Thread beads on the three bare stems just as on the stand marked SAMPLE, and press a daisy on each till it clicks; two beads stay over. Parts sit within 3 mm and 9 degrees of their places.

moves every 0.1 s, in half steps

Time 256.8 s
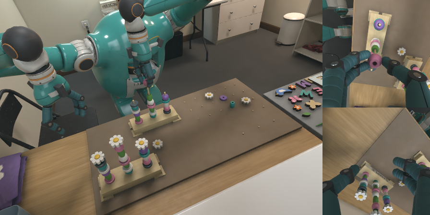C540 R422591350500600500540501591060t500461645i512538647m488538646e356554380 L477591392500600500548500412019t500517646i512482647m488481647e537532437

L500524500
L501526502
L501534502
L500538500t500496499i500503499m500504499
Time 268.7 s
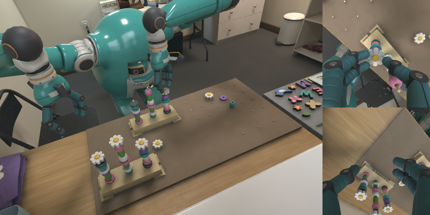C540 R422591350500600500540501591060t500461645i512538647m488538646e356555380 L491602398500600500460500408019t500518645i512481646m488482646e552543439

L500508500t500495498i500504499m500504499
L500518500t500501501i500501501m500500501
L500522500m500499500
L500526500t500502501i500500501
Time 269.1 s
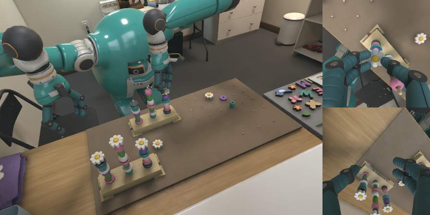C540 R422591350500600499540501591060t500461645i512538647m488538646e356555380 L491604398500600500460500408017t500516645i512483646m488483646e552544439

Lt500503501m500499501
L499522498t500505501i500498501m500496501
L499506498t500506501i500497501
L499492498t500509502i500493502m500492502
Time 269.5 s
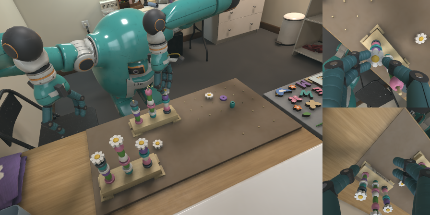C540 R422591350500600500540501591060t500461645i512538647m488538646e356555380 L491603398500600500460501408022t500521645i512482646m488482646e552544439

L500490500t500514501i500487502m500485502
L501492502t500508500i500490501m500489501
Lt500503499i500495499m500496499
Li500500499
hold
